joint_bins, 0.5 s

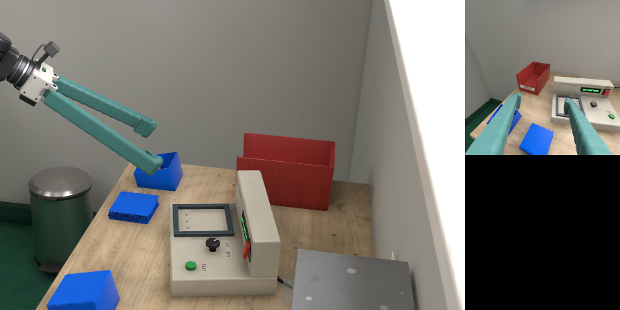R joints -28 4 115 111 -42 104, 874 136 184, 75 -32 -58, -45 -89 -10, 141. Torso joints 162. Camera 136 -1123 865, 55 71 -43, 80 -60 4

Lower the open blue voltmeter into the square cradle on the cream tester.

94 166 82 152 68 138 189 128
